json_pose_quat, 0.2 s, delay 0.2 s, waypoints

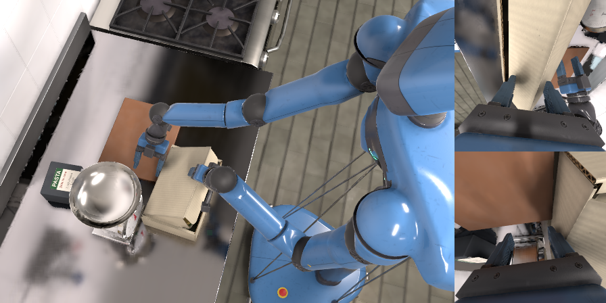R 676 -99 947, 18 50 -84, -98 20 -9, 70. L 483 -50 1052, 33 -35 -88, 89 -18 41, 58. Base. Camera 401 517 2469, 1 -43 -90, -99 -12 5
{"right": {"position": [0.676, -0.099, 0.947], "rotation": [0.242, -0.618, 0.735, 0.139], "gripper": 0.070}, "left": {"position": [0.483, -0.050, 1.052], "rotation": [0.248, 0.767, 0.592, 0.025], "gripper": 0.058}, "base": [0.000, 0.000, 0.000]}

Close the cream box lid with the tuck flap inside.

{"right": {"position": [0.676, -0.099, 0.946], "rotation": [0.242, -0.617, 0.736, 0.139]}, "left": {"position": [0.493, -0.048, 1.036], "rotation": [0.250, 0.766, 0.591, 0.029]}, "base": [0.000, 0.000, 0.001]}
